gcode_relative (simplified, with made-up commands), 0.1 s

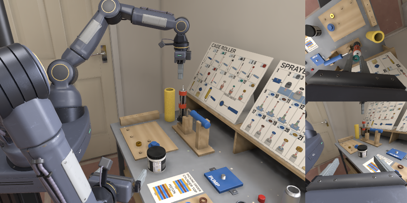R 348 -215 954, 25 93 -26, 97 -26 0, 110. L 572 274 1089, 0 -1 -100, 22 98 -1, 20. Base. Camera 441 -776 1424, 0 92 -40, 100 -1 -3

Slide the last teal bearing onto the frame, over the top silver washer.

T2 G91 G1 X2.1 Y0.0 Z-0.8 A-0.1 B0.0 C0.4 S12.5
